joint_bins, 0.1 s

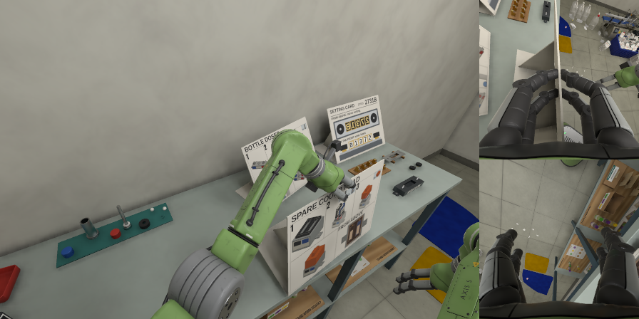R joints 40 -16 84 45 120 148 24, 402 -467 969, 0 0 -100, 57 82 0, 126, tips 18 -74 147, 18 74 147, -18 74 147, -18 -74 147. L joints -31 27 63 30 56 -98 106, 599 -247 1166, 26 -68 -69, -81 -54 23, 0, tips 18 5 145, 18 -6 145, -18 -6 145, -18 6 146. Torso joints 744. Base. Head 4 36. Camera 121 4 1606, 81 6 -59, 7 -100 0

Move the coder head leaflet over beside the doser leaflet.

128 128 128 128 128 128 128 255 128 128 128 128 128 128 128 128 128 128 128 128 131 131 124 126 129 129 124 0 128 128 128 128 128 128 128 128 128 128 128 128 128 128 128 128 128 128
